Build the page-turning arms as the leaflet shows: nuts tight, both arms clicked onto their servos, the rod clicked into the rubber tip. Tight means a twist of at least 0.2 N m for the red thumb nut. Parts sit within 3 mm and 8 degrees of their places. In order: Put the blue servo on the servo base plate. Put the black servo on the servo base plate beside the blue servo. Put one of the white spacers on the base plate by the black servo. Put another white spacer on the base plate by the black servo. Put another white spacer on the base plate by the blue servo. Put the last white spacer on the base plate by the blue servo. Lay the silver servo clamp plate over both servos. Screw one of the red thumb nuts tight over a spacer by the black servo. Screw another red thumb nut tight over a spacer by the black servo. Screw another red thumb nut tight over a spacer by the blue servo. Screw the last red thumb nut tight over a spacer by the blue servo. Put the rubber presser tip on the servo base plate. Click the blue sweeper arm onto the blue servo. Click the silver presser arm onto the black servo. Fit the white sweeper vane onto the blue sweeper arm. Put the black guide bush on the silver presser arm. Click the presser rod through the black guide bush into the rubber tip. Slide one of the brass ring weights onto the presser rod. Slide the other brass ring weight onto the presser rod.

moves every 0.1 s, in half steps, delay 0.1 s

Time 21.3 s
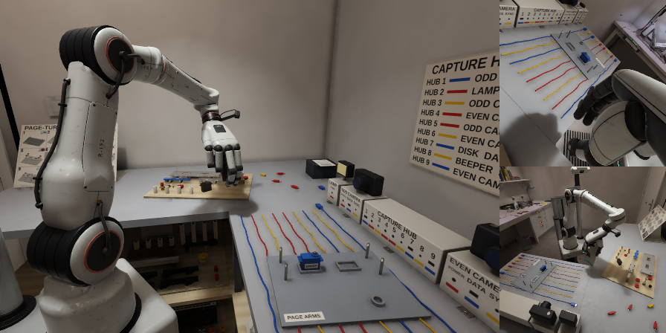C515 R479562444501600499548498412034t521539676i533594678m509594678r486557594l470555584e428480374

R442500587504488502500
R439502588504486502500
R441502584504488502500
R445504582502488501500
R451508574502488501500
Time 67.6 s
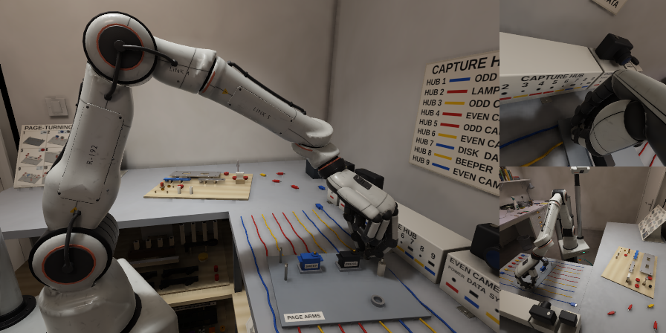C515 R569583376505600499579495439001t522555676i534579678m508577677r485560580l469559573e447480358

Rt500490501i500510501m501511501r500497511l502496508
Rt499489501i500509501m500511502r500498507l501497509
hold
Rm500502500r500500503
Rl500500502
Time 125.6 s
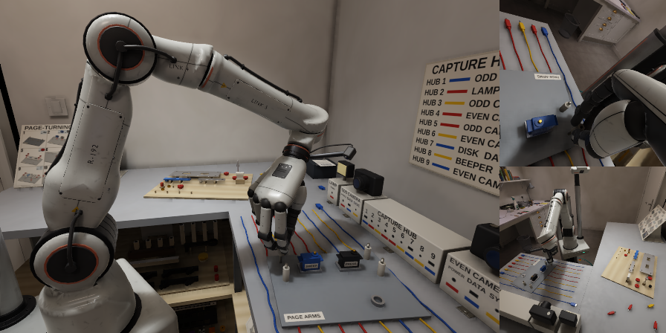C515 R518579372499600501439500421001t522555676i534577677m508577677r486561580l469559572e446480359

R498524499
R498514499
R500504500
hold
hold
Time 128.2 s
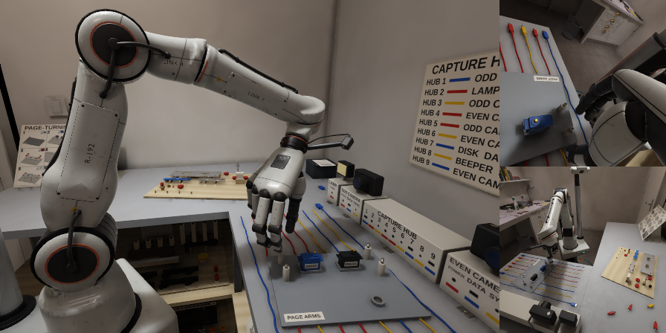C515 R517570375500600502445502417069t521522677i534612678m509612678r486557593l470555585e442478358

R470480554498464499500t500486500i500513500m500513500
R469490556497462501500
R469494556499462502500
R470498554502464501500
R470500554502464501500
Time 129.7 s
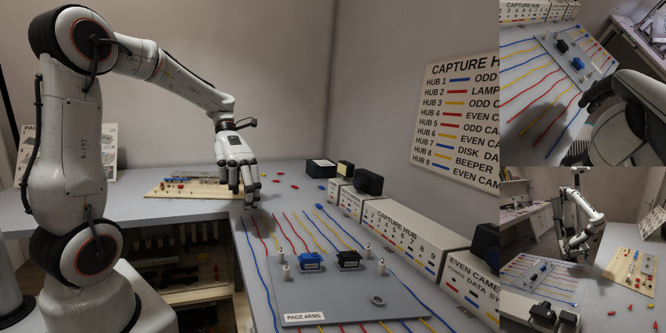C515 R493568420500600499544499410095t521508677i534624678m509625678r486557593l470555585e427476360

R471500552504464500500
R471500552503462499500
R470500554502462501500
R470500554502462501500
R470500554502464501500
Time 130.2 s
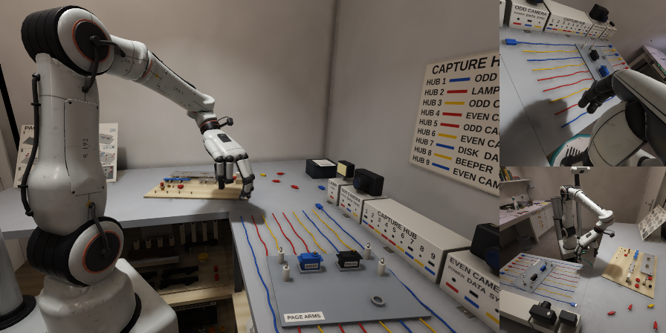C515 R484568435500600499573499432095t521508677i534624678m509625678r486557593l470555585e424476360

R470500554504464502500
R473500553504462502500
R479500541502472501500
R491498518503488499500
R499498502
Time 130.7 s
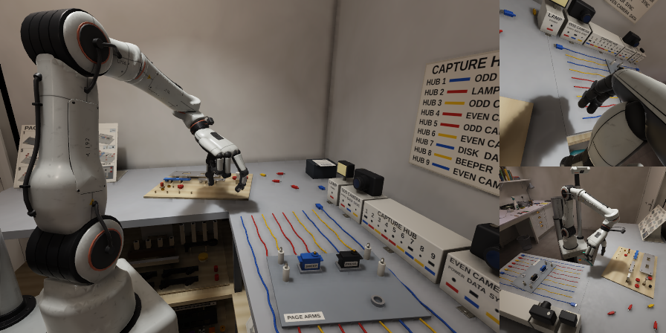C515 R477569449501600499590499457095t521508677i534624678m509625678r486557593l470555585e423476362

R502498496504500502500
hold
hold
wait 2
R502498496
hold
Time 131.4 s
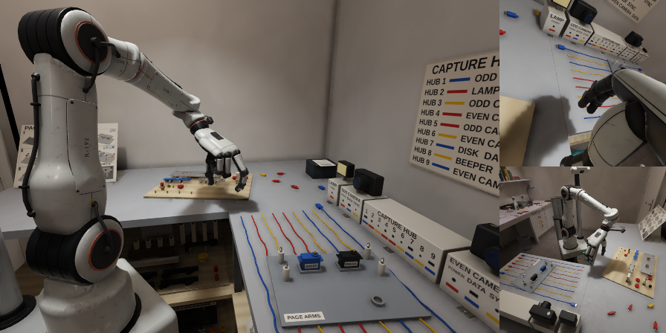C515 R477568449500600500590500457095t521508677i534624678m509625678r486557593l470555585e423476361

hold
R501500498
hold
R499500502500496500500
R488498523500484500500
R475498544500470500500
R470500554500464500500
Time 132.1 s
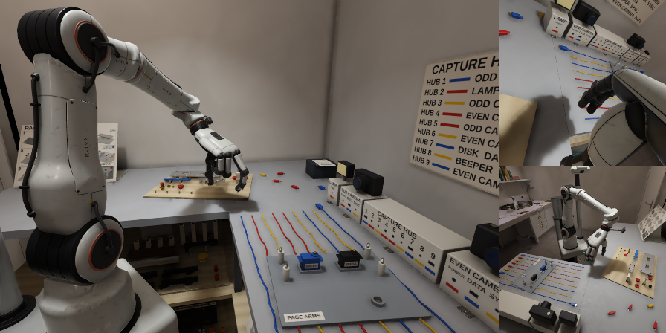C515 R475568452500600500594500465095t521508677i534624678m509625678r486557593l470555585e422476361

R470500554501462498500
R470500554503462499500
R469500556502462501500
R472500555502462501500
R472498555504462502500
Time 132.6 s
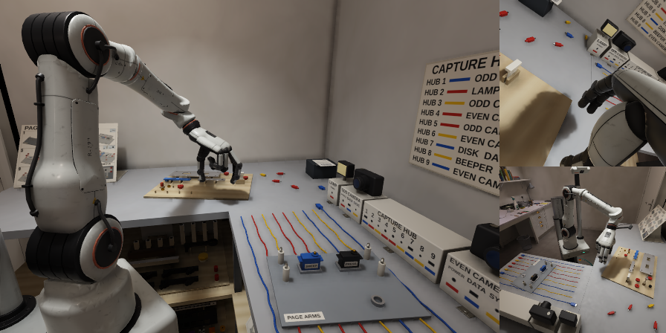C515 R467569466501600499600499496095t521508677i534624678m509625678r486557593l470555585e422476364

R470498554504462502500
R470498554504462502500
R470498554504462500500
R471498552504462500500
R470498554502462501500
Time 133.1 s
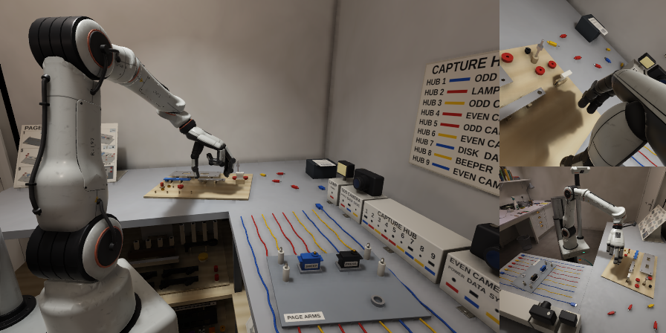C515 R459569482501600499595500532095t521508677i534624678m509625678r486557593l470555585e421477367

R472498555502462501500
R472498555504462502500
R470498554504462502500
R470498554504462502500
R470498554504462502500
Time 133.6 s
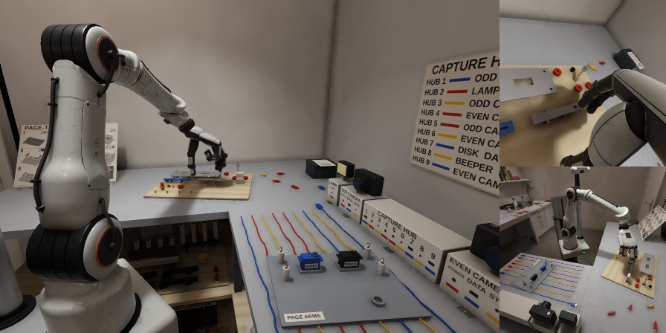C515 R450570498501600498575500566095t521508677i534624678m509625678r486557593l470555585e421479374

R472498555504462502500
R472498555504462502500
R472498555504464502500
R472498555505464503500
R470500554505462503500
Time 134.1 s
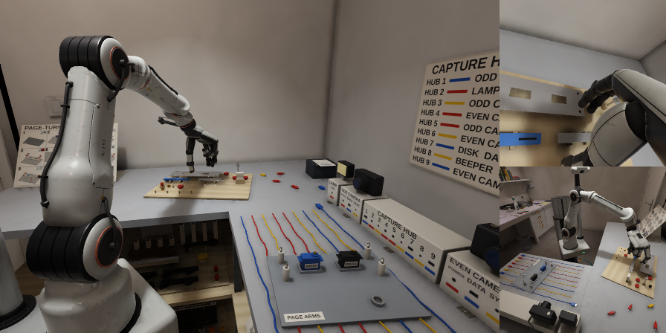C515 R441570514501600499547500588095t521508677i534624678m509625678r486557593l470555585e422482383

R472504555504462502500
R472508555504462502500
R473514553504464502500
R478526543504470502500
R484534530503478504500
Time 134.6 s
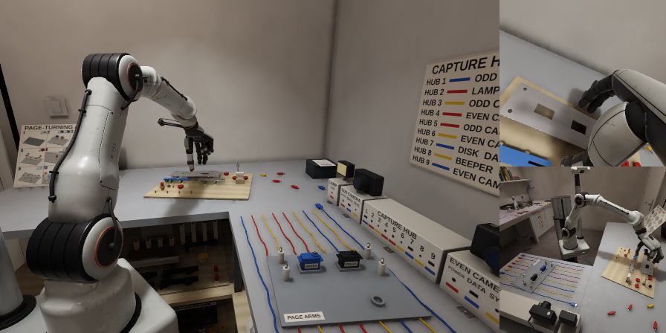C515 R433573529502600500513500599095t521508677i534624678m509625678r486557593l470555585e424489395

R493522514
R498506504504498502500
R501496498504500502500
hold
hold
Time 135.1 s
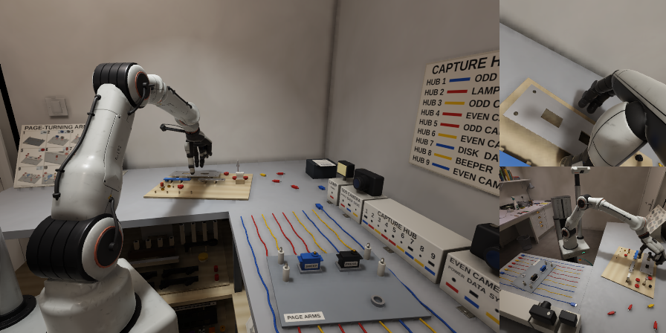C515 R431578532501600501506499600095t521508677i534624678m509625678r486557593l470555585e425491398

R495514502
R491528504499500502500
R492536503
R498528499500500500500
R501516498
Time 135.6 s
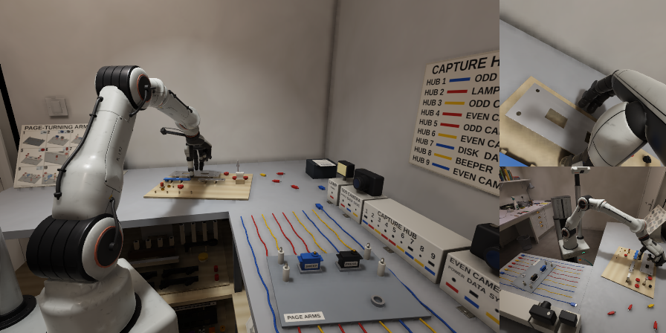C515 R430583534500600500506500600095t521508677i534624678m509625678r486557593l470555585e425492400

R501502498
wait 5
R499496497
hold
hold
hold
Rt500504500i500496500m500495500
hold
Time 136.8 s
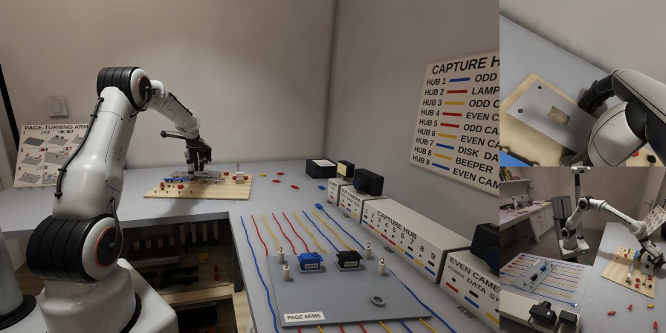C515 R430585534500600500506500600095t521508677i534624678m509624678r486557593l470555585e425493400

Rt500504500i500496500m500495500
Rt500503500i500496500m500495500
Rt500503500i500496500m500495500
Rt500503500i500496500m500499500
Rt500504500i500496500m500501500
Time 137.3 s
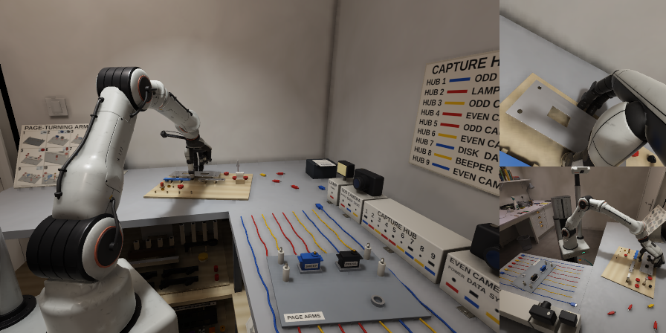C515 R430585534500600500506500600082t521514677i533617678m509616678r486557593l470555585e425493400

Ri500495500m500502500
Rt500504500i500500499
Rt500501500i500500499m500498500l500500499
Rt500505500i500498500m500496500r500500498l500501498
Rt501508499i500495500m500495499r500500496l501500496
Rt501509499i500494500m500496499r500500496l501501496
Rt501510499i499493500m500495499r500500496l501501496
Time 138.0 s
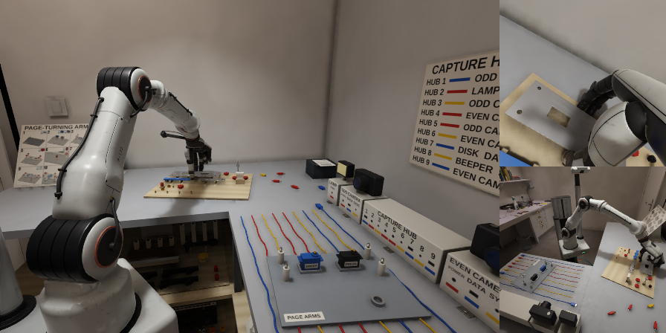C515 R430585533500600500506500600077t521517677i534615678m509616678r486557591l470556583e425493400

Rr500500496l501501496
Rr500501496
Rr500501496l500501497
R502482496r499501496l500501497
R503458495
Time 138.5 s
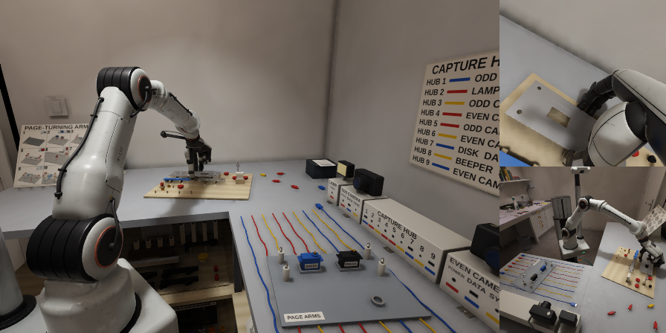C515 R430585534500600500506500600076t521518677i533614678m509615678r487558585l470557577e425493400

R505436489t500510499r499501497l500501497
R514426478
R525430461500498500500
R537442445r500502499l500501499
R547460430
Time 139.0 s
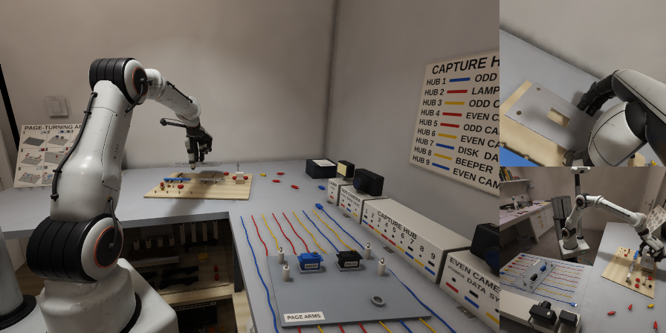C515 R433570529500600501506499600076t521518676i533614678m509615678r486559580l469559573e425488393

R554476420497498501500
R558488413
R562496410497498501500
R562498410498496499500
R562500410
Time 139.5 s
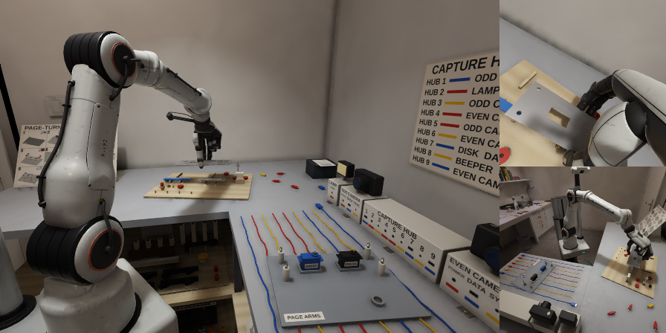C515 R448565508500600501504499600076t521518676i533614678m509615678r486560580l469560572e427480375

R560498409497498501500
R560498409
R562498410497498501500
R561500412
R562500410496498500500
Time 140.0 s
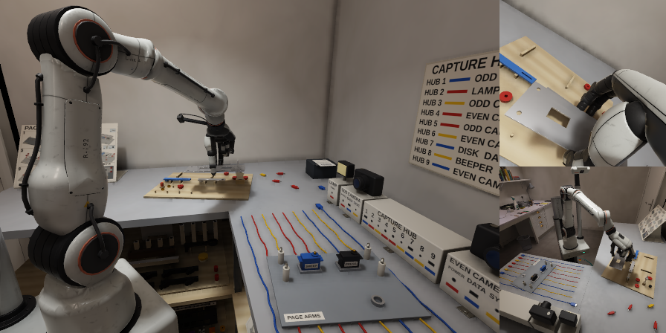C515 R467565482500600502502498600076t521518676i533614678m509615678r486560580l469560572e425475357

R563498408496496500500
R561498412
R561500412
R562500410498498499500
R562500410
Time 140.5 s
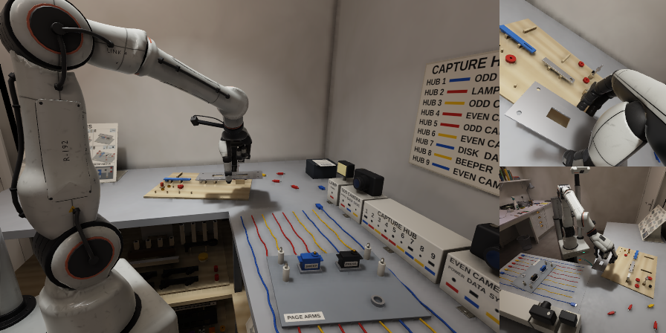C515 R482565460500600501500499600076t521518676i533614678m509615678r486560580l469560572e422475350

R562498410496498500500
R561500412496498500500
R562500410496498500500
R561500412496498500500
R563498413496498500500
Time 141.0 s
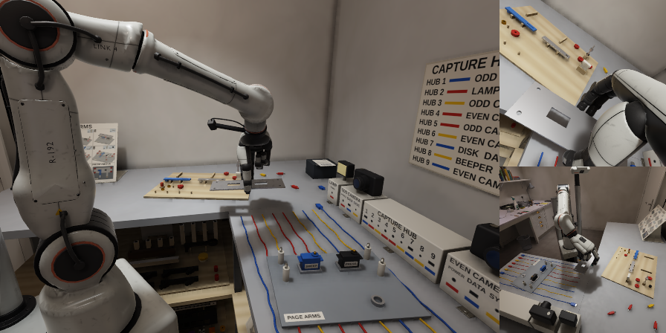C515 R499565436500600501498499600076t521518676i533614678m509615678r486560580l469560572e420475347

R563500413497498501500
R562500410497498501500
R561500412496498500500
R563500411496498500500
R563500413
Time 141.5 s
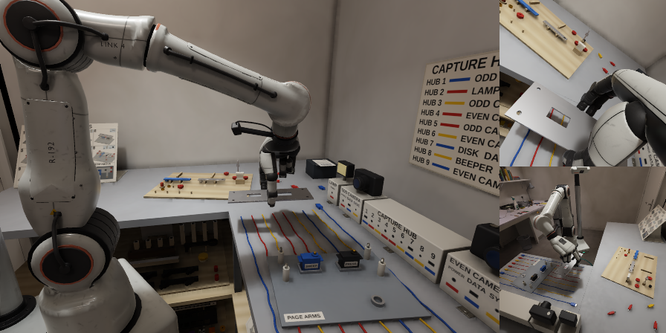C515 R517564410500600501495499600076t521518676i533614678m509615678r486560580l469560572e428475349

R561500412497498501500
R562500410
R560502414496498500500
R558504417496498500500
R553508424497498501500
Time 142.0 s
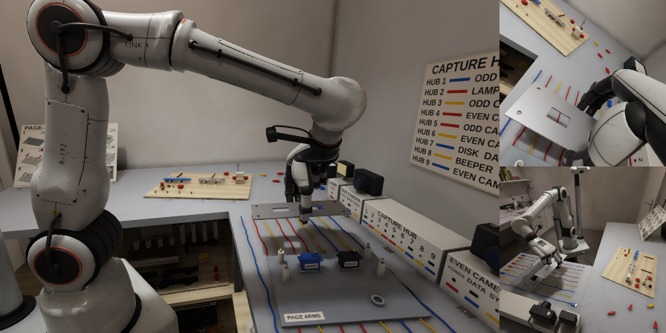C515 R532565388500600501494499600076t521518676i533614678m509615678r486560580l469560572e439477348

R549514431497498501500
R540524444
R527536460
R514532478
R505514491
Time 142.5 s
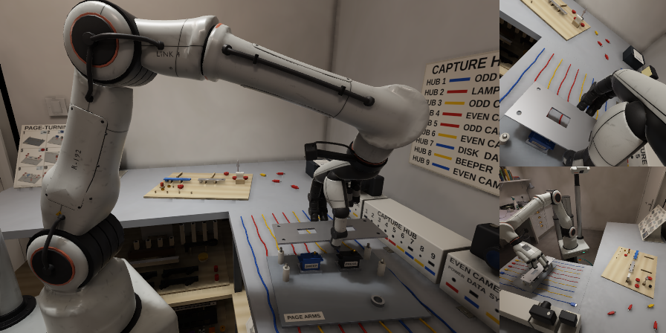C515 R544571371499600500492500600076t521518676i533614678m509615678r486560580l469560572e453481345

hold
hold
hold
hold
hold
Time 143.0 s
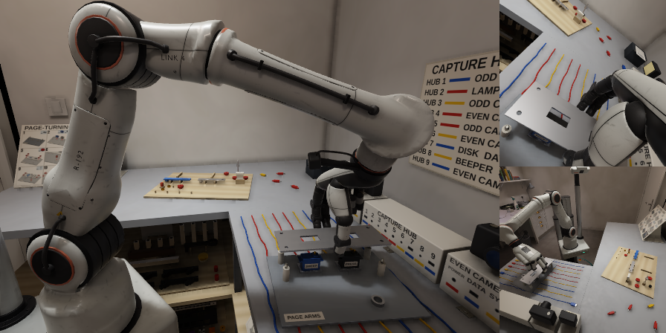C515 R545572370500600499492501600076t521518676i533614678m509615678r486560580l469560572e453481345

R497498501
hold
R499498502
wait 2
R498504495
R498510490502498501500
R499512488501500503500
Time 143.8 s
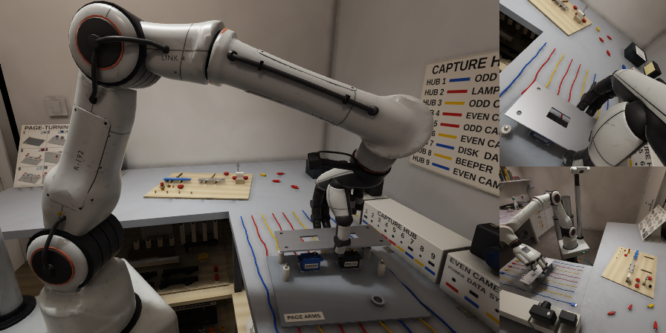C515 R545573370500600499492501600076t521518676i533614678m509615678r486560580l469560572e453481345

R499510488500500504500
R499510488
R499512488501500503500
R497506492
hold
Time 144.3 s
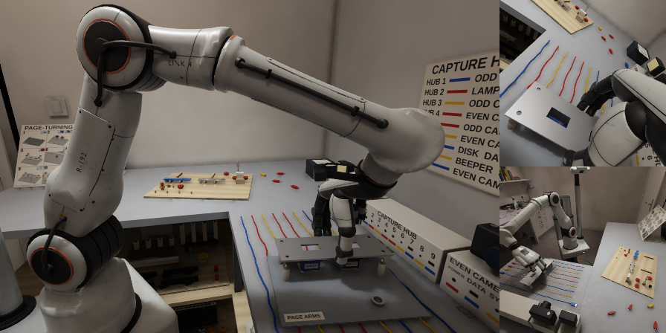C515 R545577367497600500492500600076t521518676i533614678m509615678r486560580l469560572e456483343

hold
Rt502510499i500494499r499501499
hold
R496500495
R496502491498500499500
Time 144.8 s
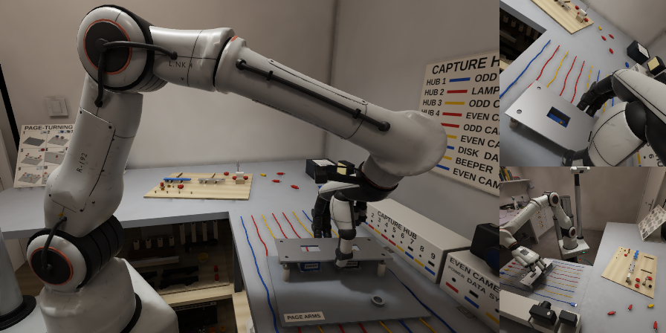C515 R545577367496600500492500600076t522518676i534614678m509615678r485561579l469560572e456483343

R496502494
R500502500
R501504503
R501504503
R499504502
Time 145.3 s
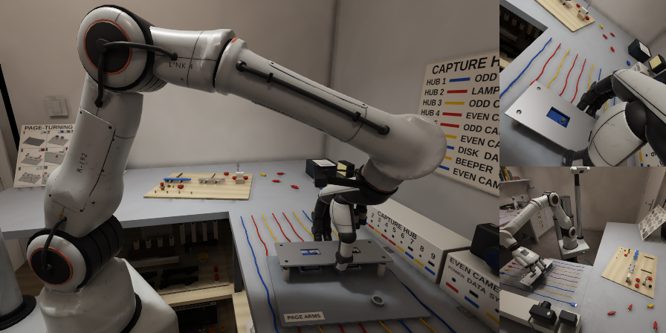C515 R545579366497600499492500600076t522518676i534614678m509615678r485561579l469560572e456483343

R497504501
Rt500510500r500501500
R498498499
hold
hold
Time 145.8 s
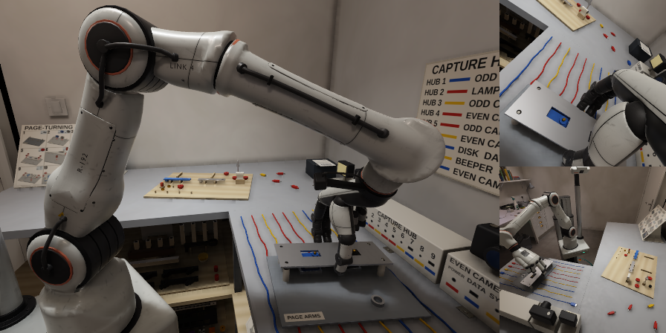C515 R545580366497600499492500600076t522517677i534614678m509615678r485561579l469560572e457483343

R498504499
R498510499
hold
R497502501
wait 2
R500502500
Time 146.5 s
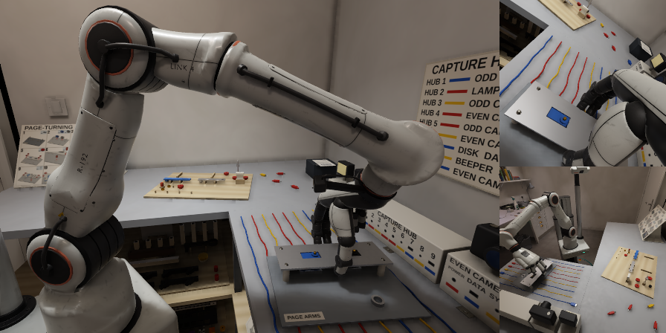C515 R545581366497600499492501600076t522517677i534614678m509615677r485561579l469560572e457483343

hold
R499502502
R496502503
hold
R496502500
R496502498
R497502496
R499502497
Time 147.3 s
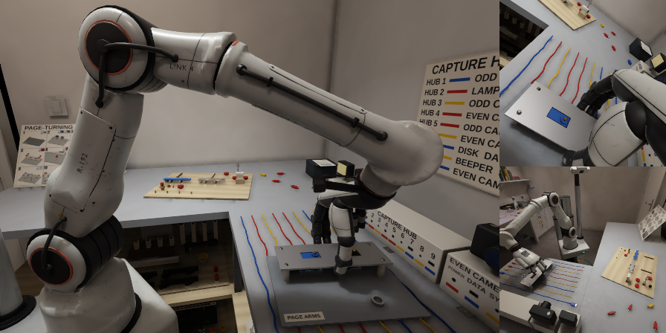C515 R545581366497600499492501600076t521517677i534614678m509614677r485561579l469560572e457483343

R501502498
R502502501
hold
R497502501
hold
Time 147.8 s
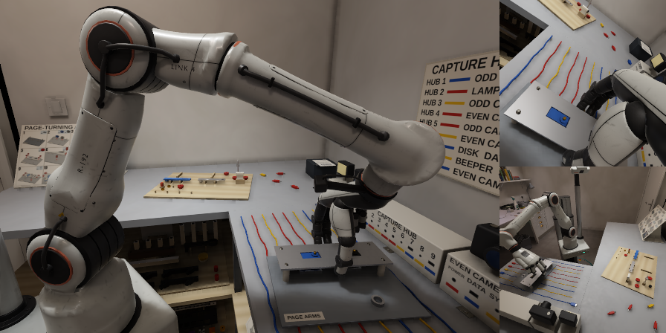C515 R545581366497600499492501600076t522517677i534614678m509615677r485561579l469560572e457483343

hold
R500502500
R502502501
R498502504
R495502504
R495502502
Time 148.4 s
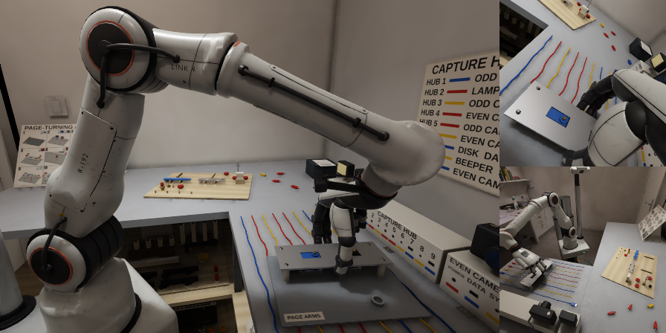C515 R545581366497600499492501600076t522517677i534614678m509614677r485561579l469560572e457483343

R494502499
R496500495
R498498495
R502496496
R504496497
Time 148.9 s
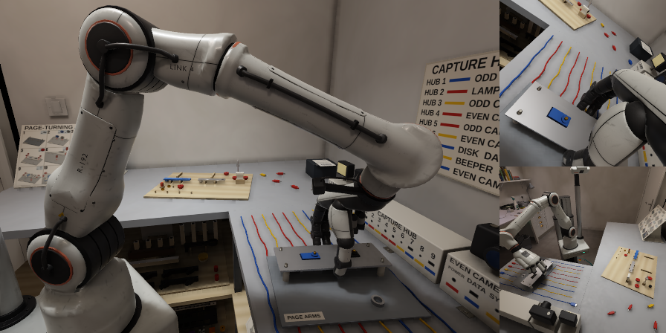C515 R544581366497600499492500600076t521518677i534614678m509615678r485561579l469560572e457483343

R504498500500500500500
R503498504
R499498502
R496496500
hold
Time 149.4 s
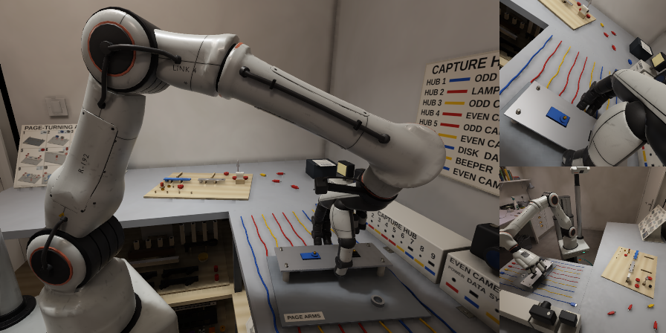C515 R545582366497600499492500600076t522518677i534614678m509615678r485561579l469560572e457483343

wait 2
R497500501t500505500i500497500m500498500
Rt499500500i500499500m500499500
Rt500499500i500501500m500501500
R500498500t500499500i500502500m500502500
Rt500498500i500503500m500503500
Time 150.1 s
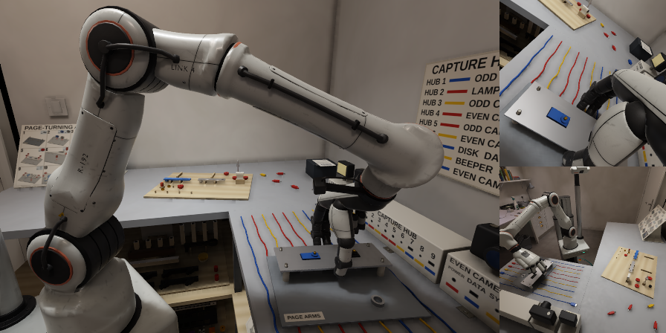C515 R545582366497600499492500600078t521516677i534615678m509616678r485561579l469560572e457483343

Rt500498500i500503500m500503500
Rt500492500i500508500m500508500r500497504l501497503
Rr501496505l500498504
Rr500498509l501497508
Rr500499507l501499505
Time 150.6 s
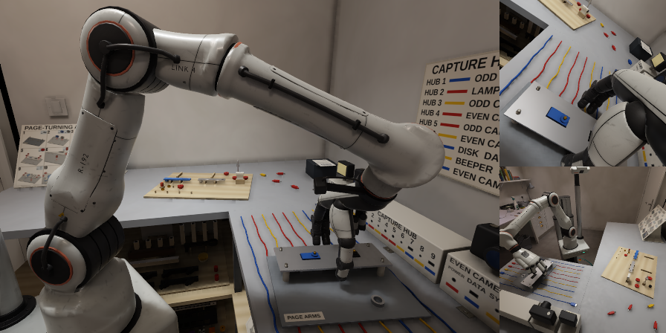C515 R545581366497600499492500600095t521508677i534624678m509625678r486558584l469557576e457483343

Rr500500506
Rl501500502
Rr500500503l500500502
Rr500500503l500500502
Rl500500503
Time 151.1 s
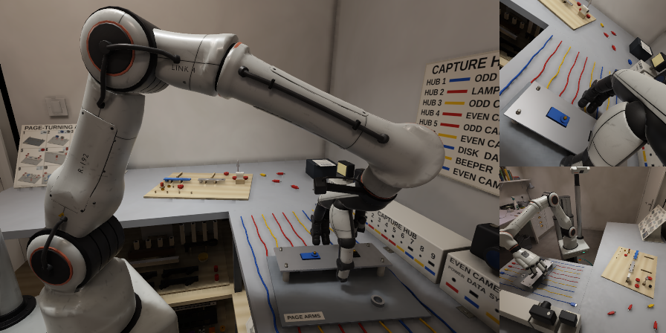C515 R545581366497600499492500600096t521507677i534625678m509625678r486557592l469556582e457483343

R497486501t500504500i500494500m500494500
R497464501t500510500i500488500m500489500
R498446508500502500500t500510500i500487500m500488500
R502442523500504500500t500510500i500488500m500488500
R503450547500508500500t500509500i500488500m500488500
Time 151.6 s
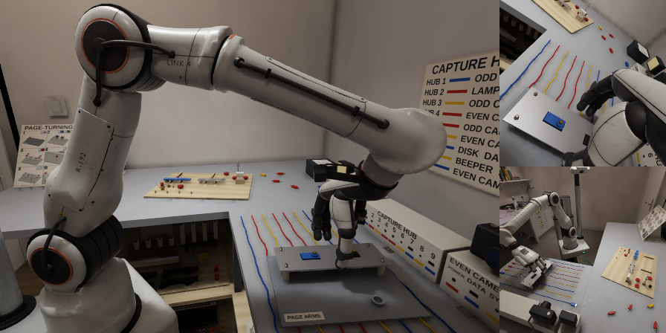C515 R545575367497600500493500600077t522516677i534613678m509614678r486557594l469556584e455482343

R505466570500512500500t500509500i500488500m500488500
R505478586499514497500t500510500i500489500m500488500
R505486595501514498500t500511500i500495500m500495500
R504490601501516498500t500511500i500496500m500496500
R507494605502518496500t500503499i499497500m500497500r500500499
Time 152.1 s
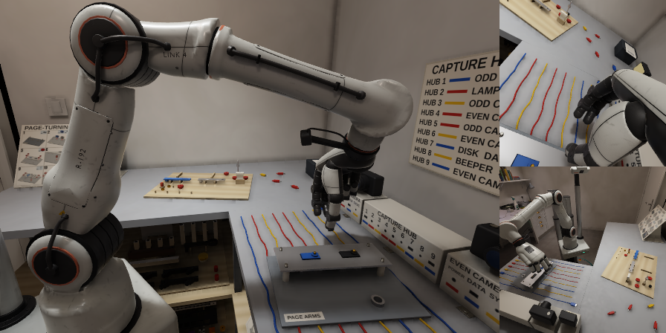C515 R546566386496600499503501600044t522531677i534596678m509596678r486557594l469556584e451481348

R506496607502518496500t501511497i499492499m499491498r500500496l501500497
R506498607502518496500t500502500i500499500m500499500r499500500l501499500
R503498607503518495500t500510498i500497499m500497499r500500499l501500499
R501498608503518495500t499498501i500504500m500504501r500500502l500500502
R494498607503518495500
